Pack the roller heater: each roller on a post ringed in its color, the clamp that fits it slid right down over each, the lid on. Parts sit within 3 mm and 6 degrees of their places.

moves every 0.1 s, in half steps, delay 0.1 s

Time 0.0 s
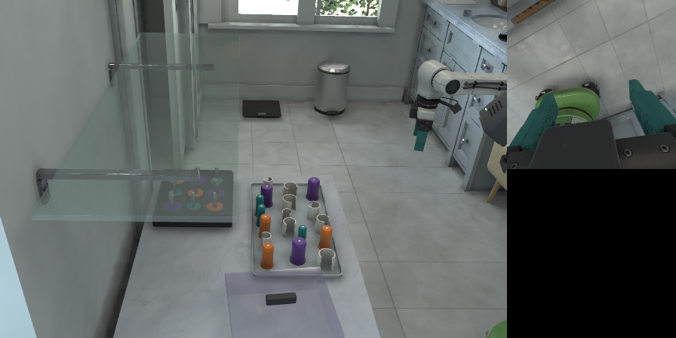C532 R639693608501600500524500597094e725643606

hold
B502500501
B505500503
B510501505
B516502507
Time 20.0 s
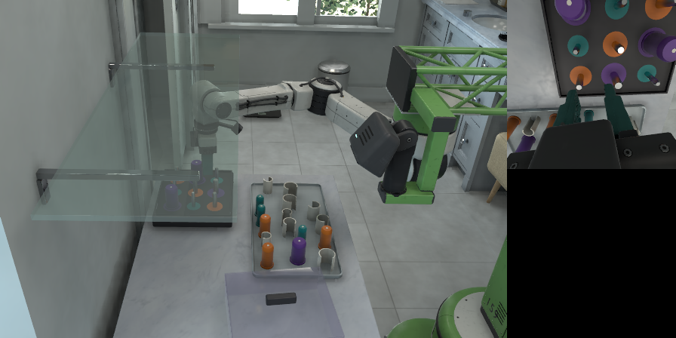C532 R473695554500600501482499598032e554643583

R539504395e493502496
R539502395e491498495
R539502395
R541502396
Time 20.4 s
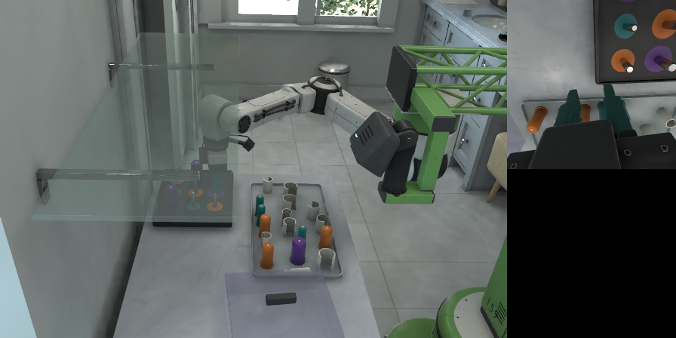C532 R481696533500600501483499598032e552643582

R541500396
R541502396
R539502398e459492471
R539500398
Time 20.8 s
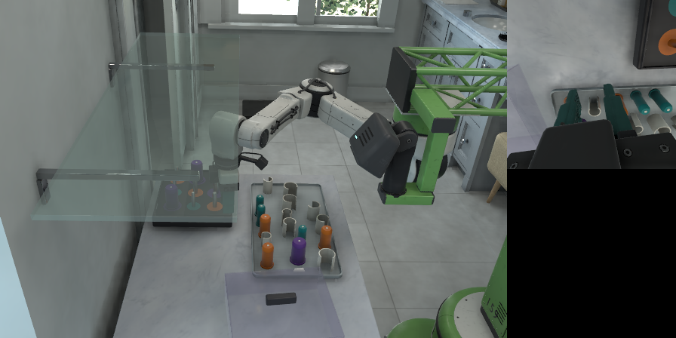C532 R490696511500600501483499598032e544642577

R539500398
R541502396
R541502396
R539502398e444494443
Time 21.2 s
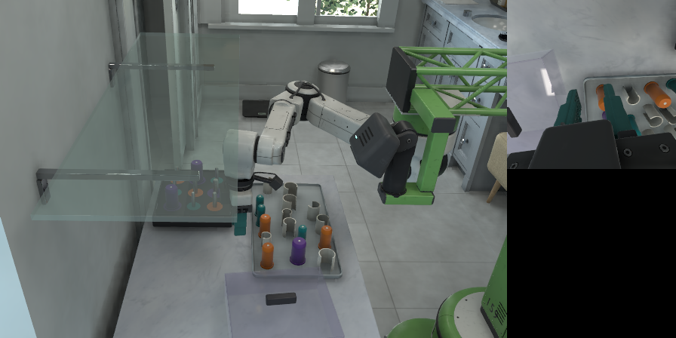C532 R498697489500600501483499598032e533642567

R539500398e442490433
R539500398e443492429
R539502398e444498422
R539502398e447500416
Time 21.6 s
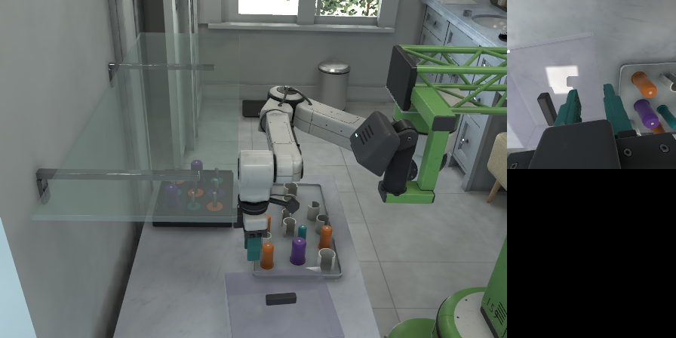C532 R506697467500600501483499598032e521640552

R539502398e451496409
R539500398
R539500398
R539500398
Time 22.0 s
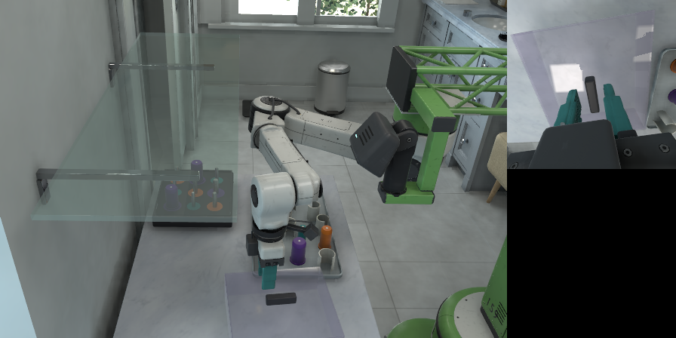C532 R515697445500600501483499598032e511639531

R539502398
R541502399e480498395
R540506403e487498399
R534514412e493506407
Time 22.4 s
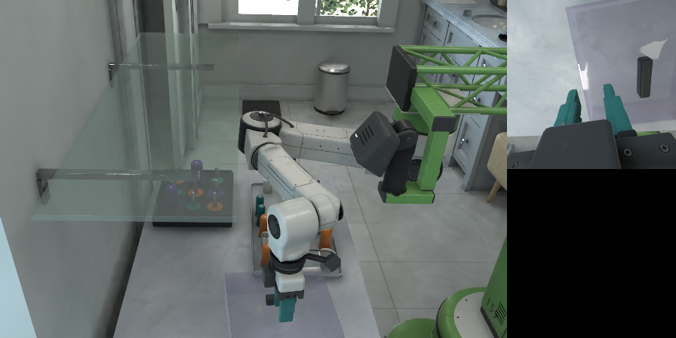C532 R523698424500600501483499598032e506639508

R525524431e497516429
R518530454e499518453
R510530477
R504520490
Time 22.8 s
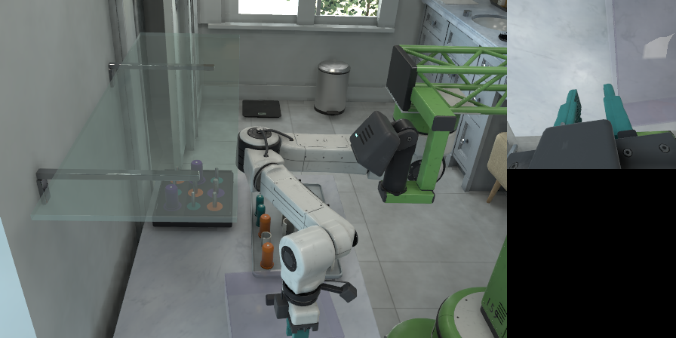C532 R527704413500600501483499598032e506643496

R500510497
hold
hold
hold
B500498500
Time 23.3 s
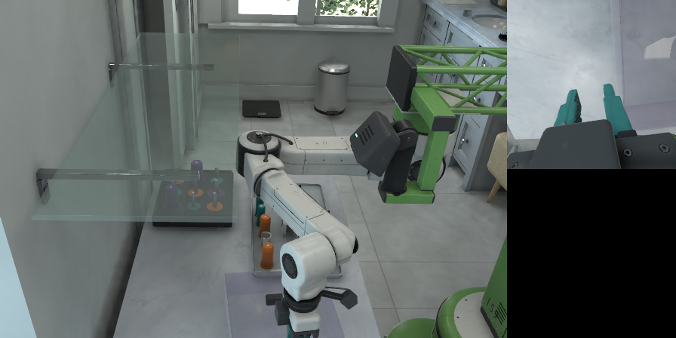C532 R527705412500600500482500598032e506644496

B501493500
B502487500
B502480500
B502473500
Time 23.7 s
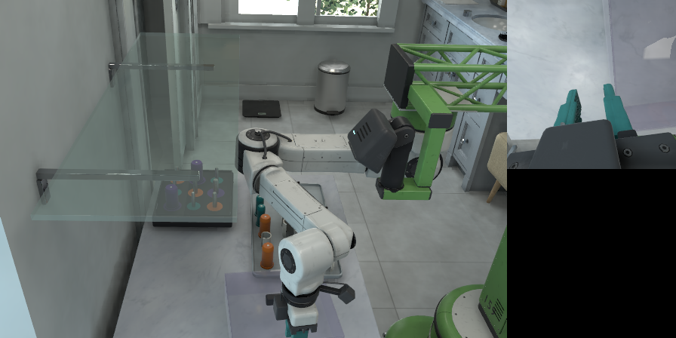C532 R527705418500600500482500598032e505644502

B503466500
B504459500
R501500501 B505453499
B505448499
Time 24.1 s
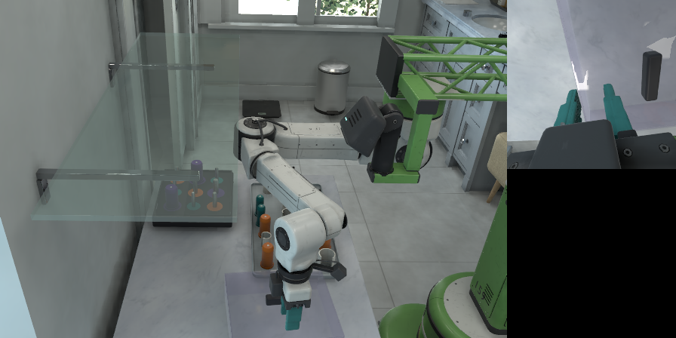C532 R524705436500600500483500598032e503644520

B505444500
B505439500
B506436499
B507433499
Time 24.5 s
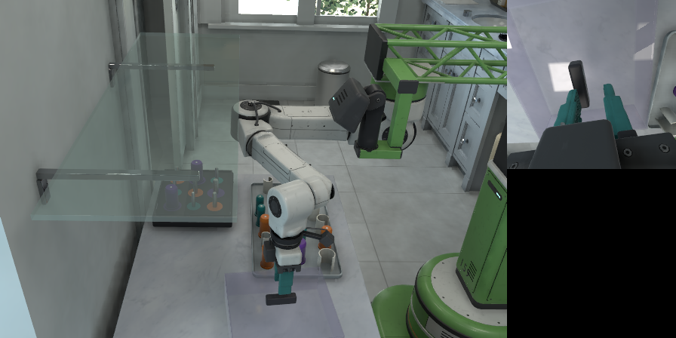C532 R521705463500600500483500599032e500644546

B507431500
B506430500
B506429499
B507429499
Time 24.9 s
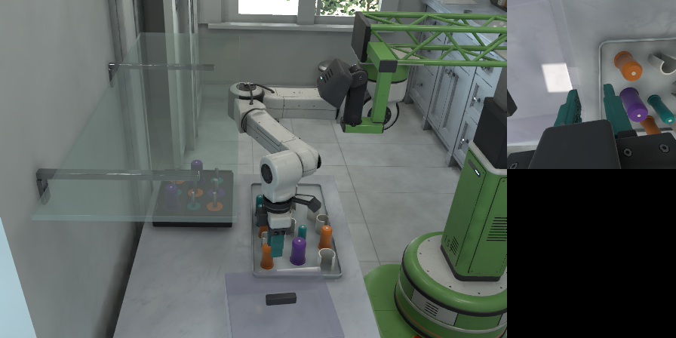C532 R518706494500600500483500599032e497644577

B507431500
B506433500
B506435499
B506438499
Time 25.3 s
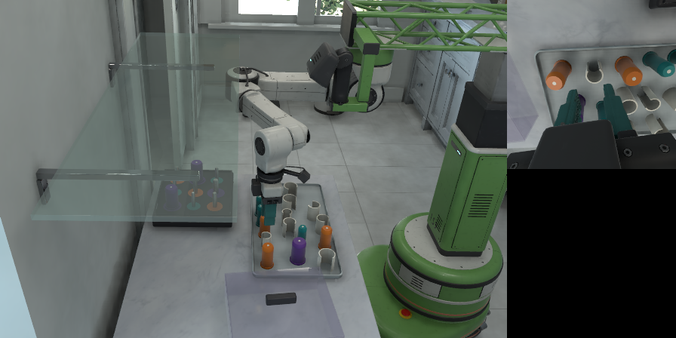C532 R514705524500600500483500599032e493644608

B505442500
B505447500
B504452499
B504458499
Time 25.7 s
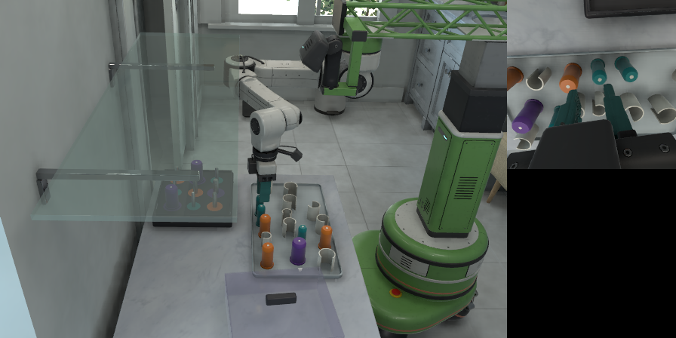C532 R511706548500600500483500599032e491644632

B503464500
B503471500
B502478500
B501484500
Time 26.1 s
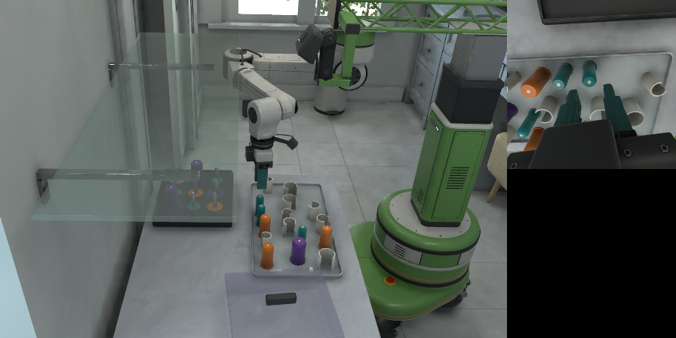C532 R510706561500600500483500599032e489644645

B501491500
hold
hold
hold
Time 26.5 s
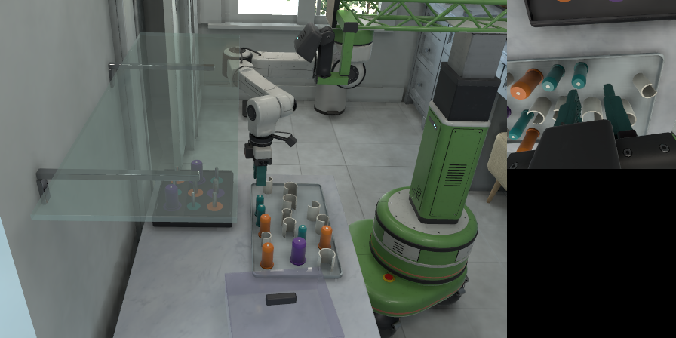C532 R510706563500600500483500599032e489644647

hold
hold
R502486491
R502480483
R502508477
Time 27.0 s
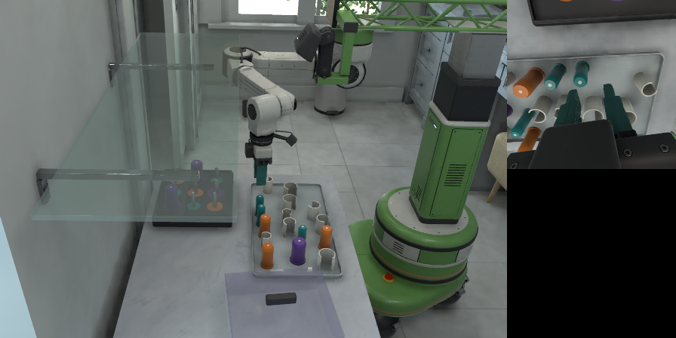C532 R510703561500600500483500599032e489643645

R502548477
R504570484
R501572493e501536493
R501562499e501530499
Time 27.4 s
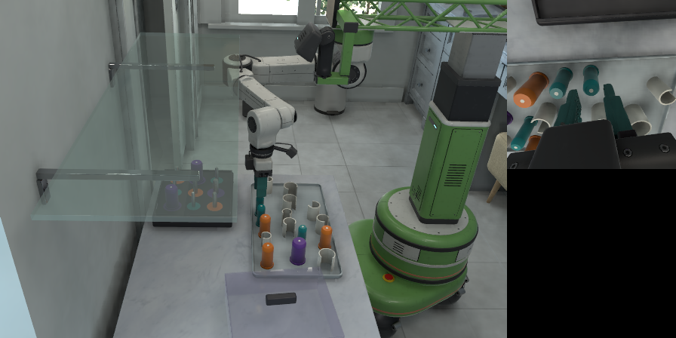C532 R510716558500600500483500599032e489650641

R500546500
R500532500
R500520500
hold
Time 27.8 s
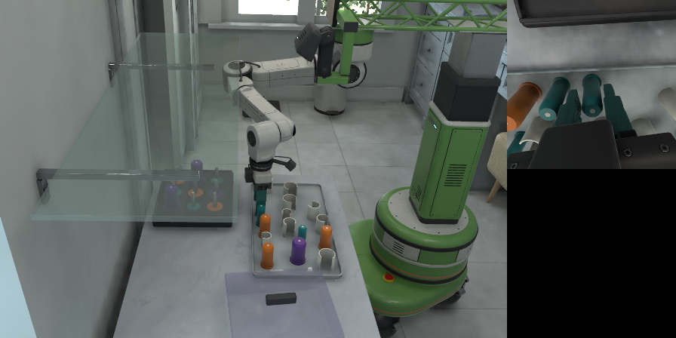C532 R510724558500600500483500599032e490655641

hold
R500500500
R500500500500500500468
hold
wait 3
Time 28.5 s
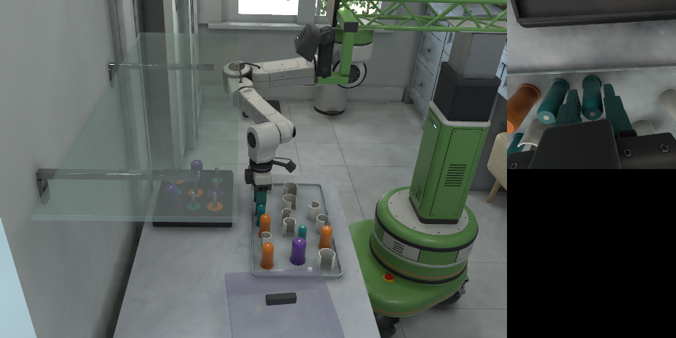C532 R510724558500600500483500599028e490655641

hold
hold
hold
R499488501
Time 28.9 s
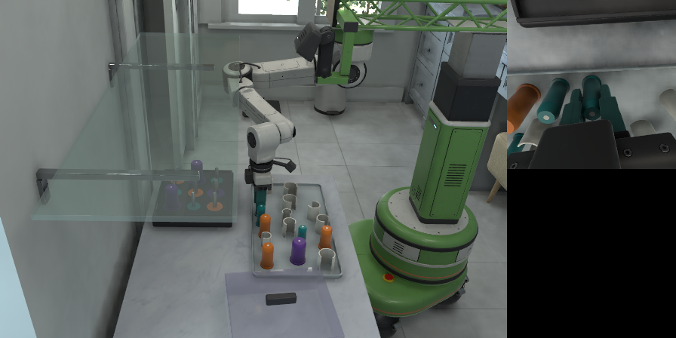C532 R510724558500600500483500599023e490655641

R496470502
R483448504
R462432506
R438430511e495454523
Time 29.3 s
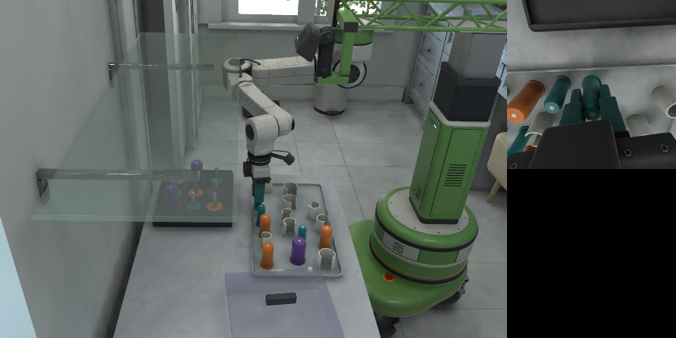C532 R506714559500600500483500599023e489650643

R419440518
R406452520
R400462520e500480524
R398470520e501478517
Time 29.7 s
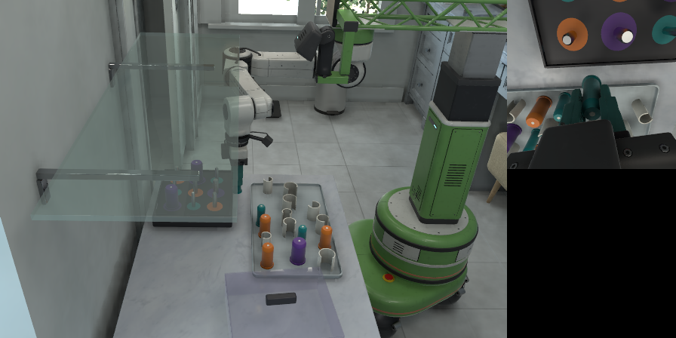C532 R487703562500600500483500599023e489643649

R395474520
R395474520
R398474520
R400476520e501488490
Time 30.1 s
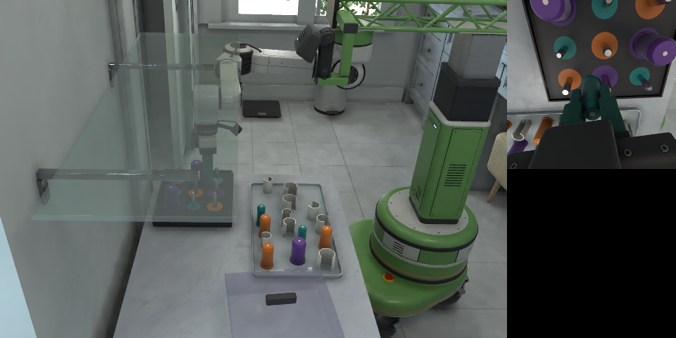C532 R465698567501600500483500599023e489641650

R405478518e502484483
R416484518
R433492514
R454502509
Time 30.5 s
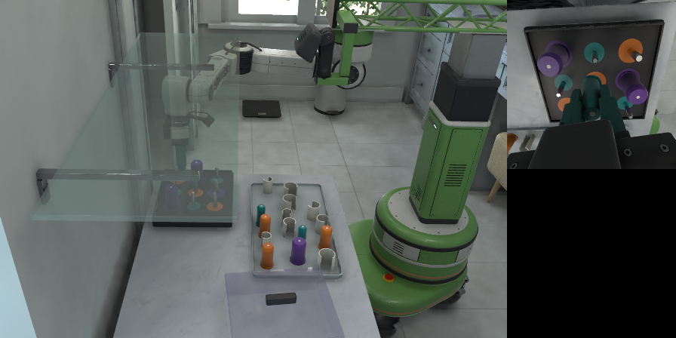C532 R447695570501600500483500599023e489639646

R473510505
R487512502
hold
hold
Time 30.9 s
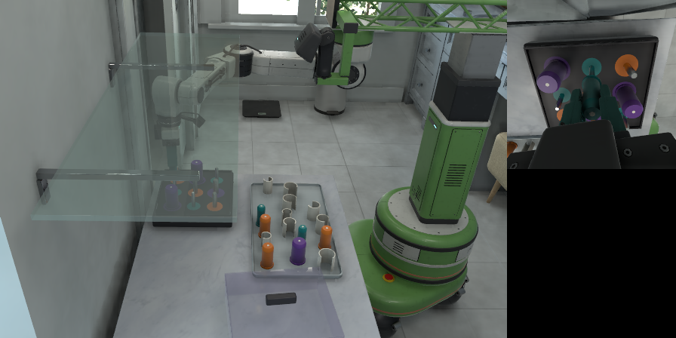C532 R443697571500600500483500599023e489641644

hold
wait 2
R501498501
hold
hold
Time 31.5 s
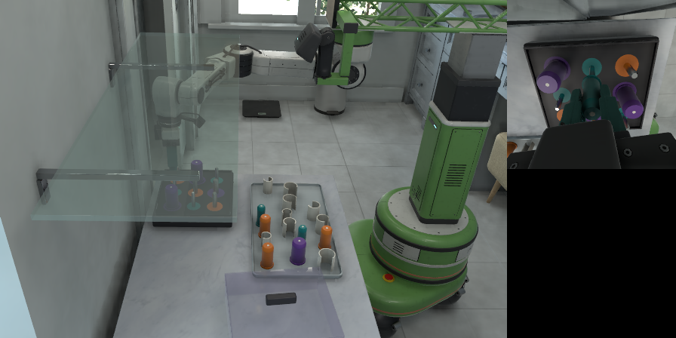C532 R444696571500600500483500599023e489641644

hold
R501510501
R501522501
R500530500
R499530501
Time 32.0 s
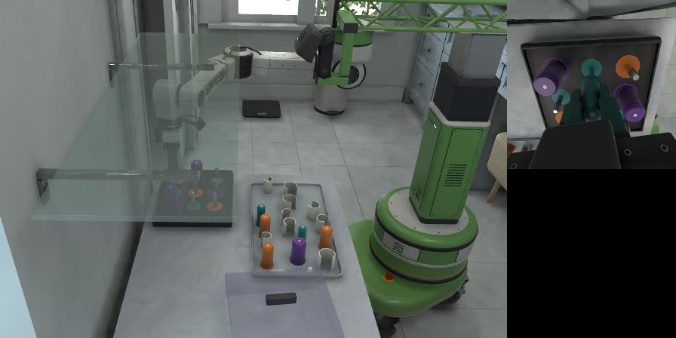C532 R444700571500600500483500599023e489643645

R499534501
R500540500e499518504
R500544500e500514500
R500544500
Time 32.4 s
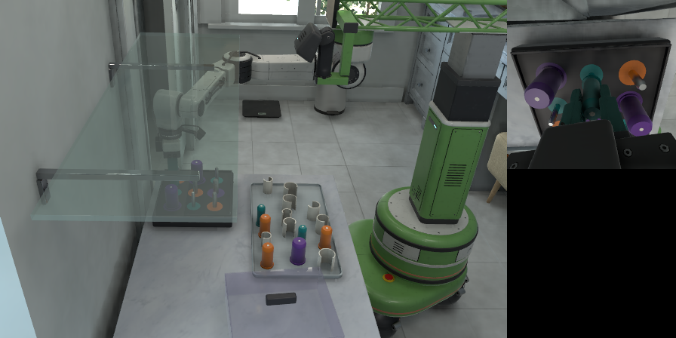C532 R444709571500600500483500599023e489647645

R500538500
R500526500499500501515
R500512500499500501509
hold
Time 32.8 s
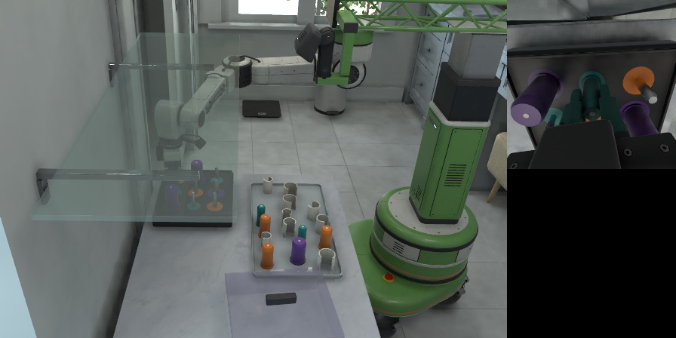C532 R444715571500600500483500599023e489650645

hold
hold
hold
R501496501
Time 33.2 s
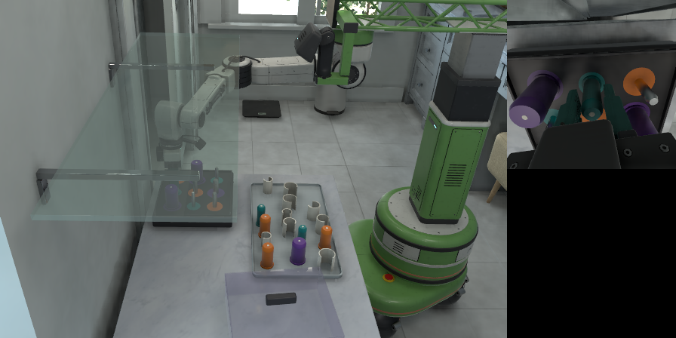C532 R444715571500600500483500599032e489650645

R501480501
R501458499
R506430497
R514412494e500448500
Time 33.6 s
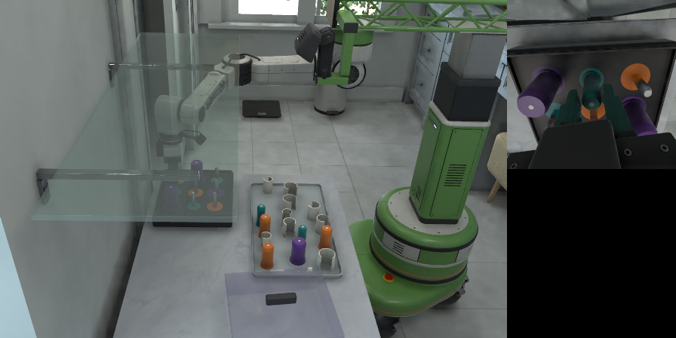C532 R444707571500600500483500599032e489647645

R542422484
R572446474501498499500
R593478466
R600500462500498500500e500494497
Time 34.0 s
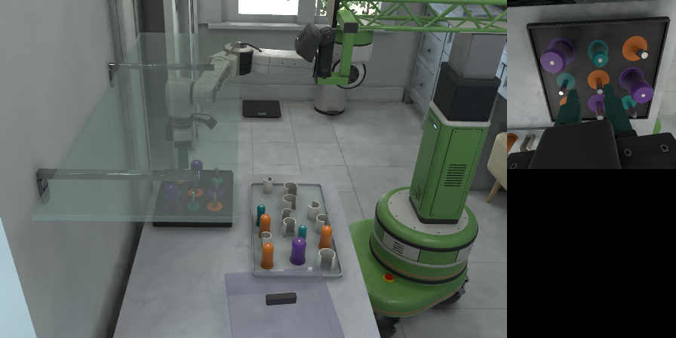C532 R457695566500600500482500598032e489640647

R602516460500496500500e501500496
R600522462e501506487
R599526463e500512479
R599526463500498497500e502512474
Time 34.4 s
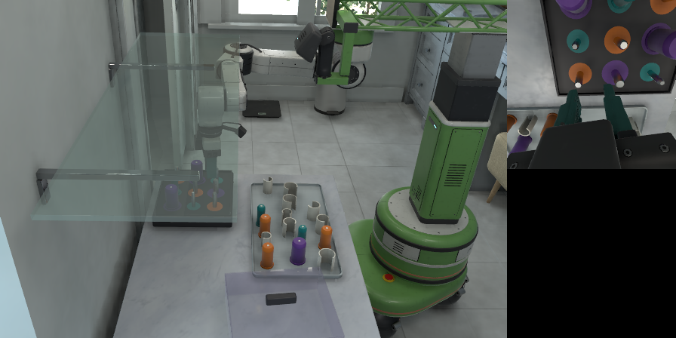C532 R478699558499600500481500598032e489640644

R602528463500496497500
R599526463500496500500
R595524465500496500500
R588524466e507512460
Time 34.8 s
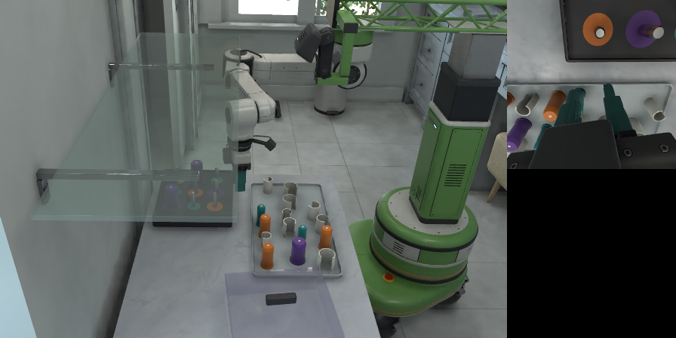C532 R499705550499600500478499598032e490644636

R571526473e507508463
R553526481
R529524489
R513520495
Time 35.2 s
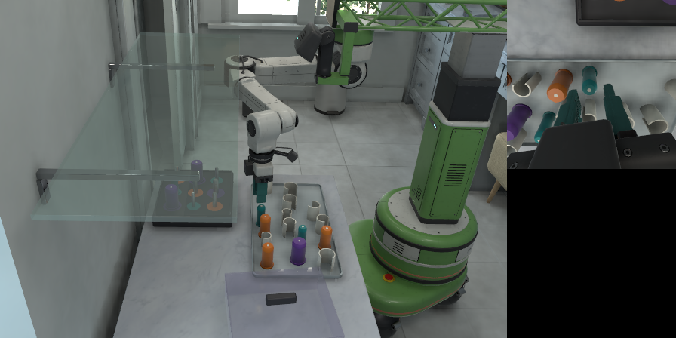C532 R511710546500600501478499597032e491646630

R504510498
hold
hold
hold
R500518500
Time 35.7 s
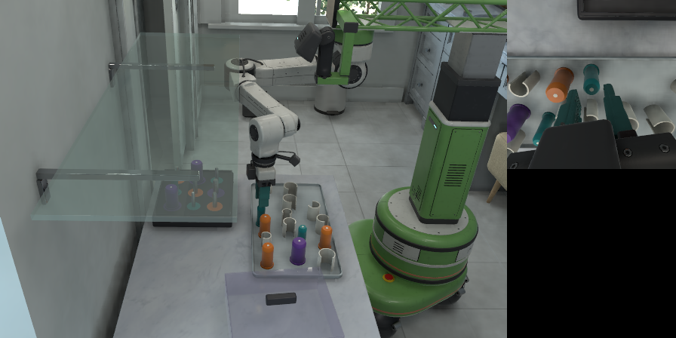C532 R511712546500600500478500597032e491647629

R499536501
R500546500
R500544500
R500536500
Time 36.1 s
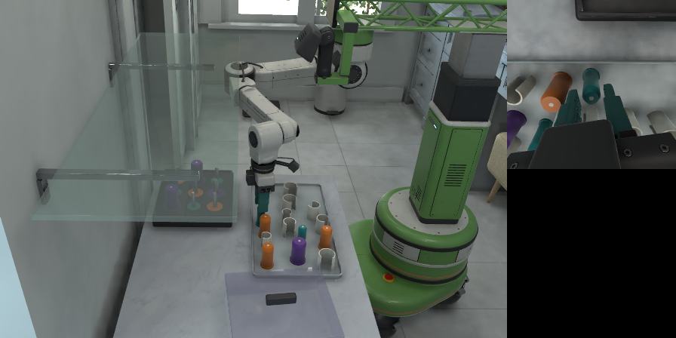C532 R511719546500600501478499597032e492653629

R500522500
R500510500
hold
hold
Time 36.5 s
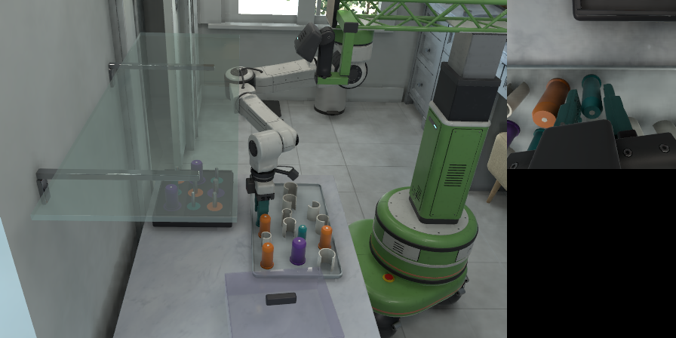C532 R511724546500600500478500597032e492655629

R500500500500498500468
hold
R500500500500500500500
hold
hold
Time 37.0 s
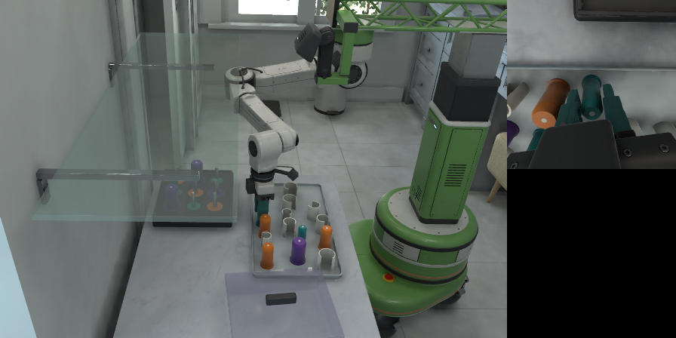C532 R511724546500600500477500597024e492655629

hold
R499488501e499486501
R497470506
R487450518
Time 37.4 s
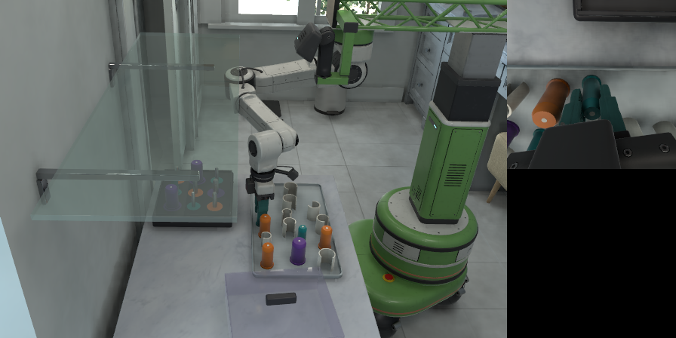C532 R511722546500600500477500597023e492653630

R472436537
R456434554
R446444568
R440452575e493464585
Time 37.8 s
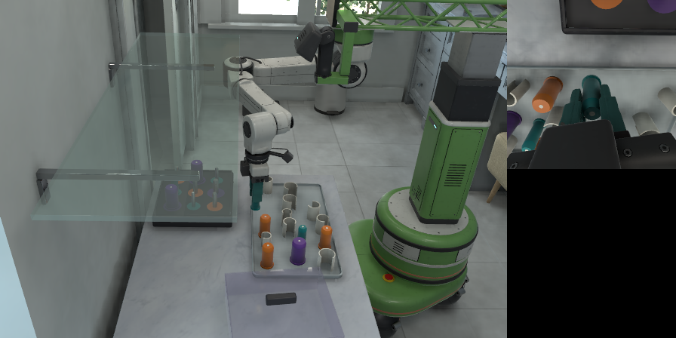C532 R504710555500600500477500597023e489646642

R437458578e497466586
R436462579e501476585
R436464582e505480580
R437466581e509478576
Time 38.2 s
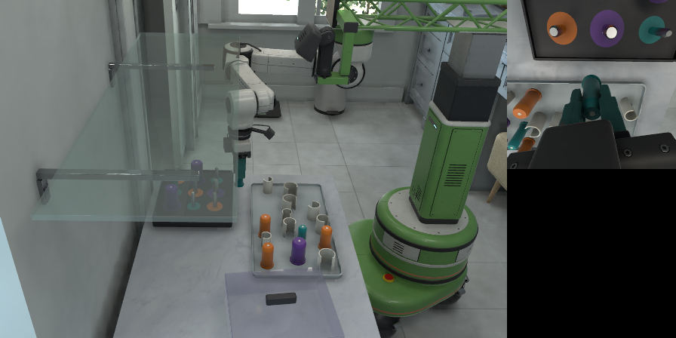C532 R491701571500600500477500597023e489640660

R441468573
R446474565
R456486554
R471498538
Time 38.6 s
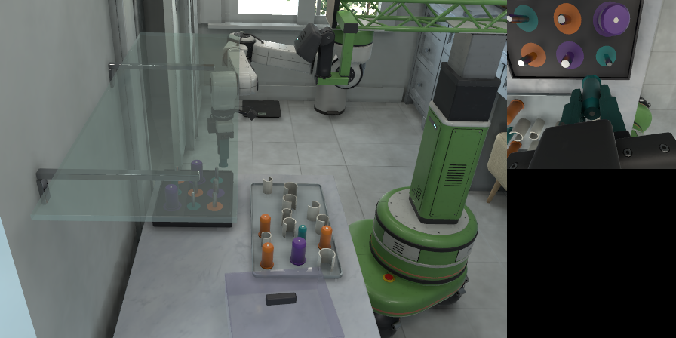C532 R479695586500600500477500597023e492638673

R484508521
R493510507
R497506503
hold
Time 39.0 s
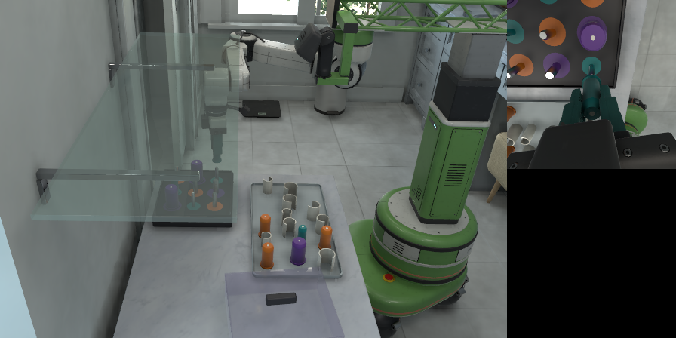C532 R475696590500600500477500597023e492639675

hold
hold
R500512500
R500524500
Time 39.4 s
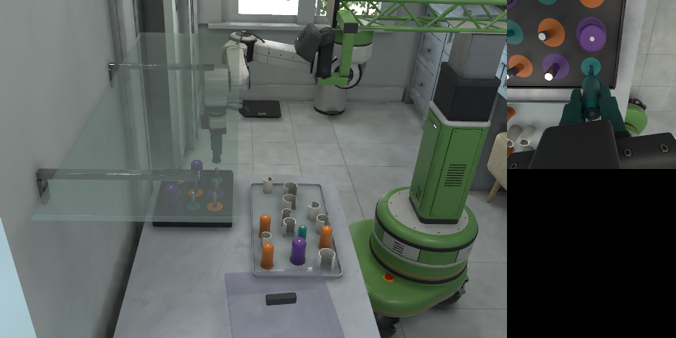C532 R475697591500600500477500597023e492640675

R500528500
R501528499e499512499
R500534500e500512503
R500540500
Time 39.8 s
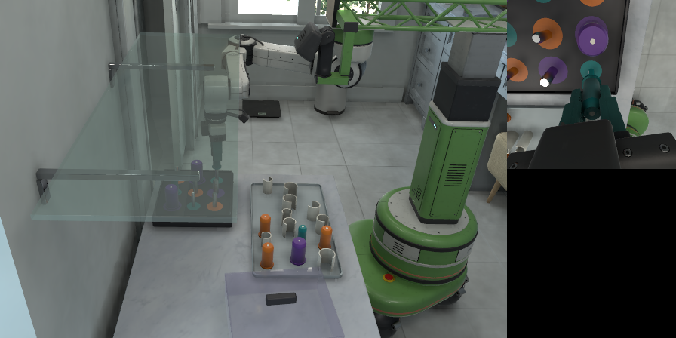C532 R475704590500600500477500597023e492643675

R500546500
R500544500
R500538500
R500526500499500501514
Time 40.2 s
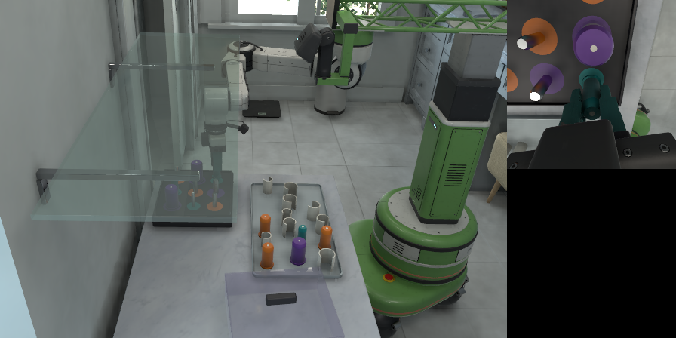C532 R475713590500600500477500597023e492649675

R501514501499500501509
hold
hold
R500496500
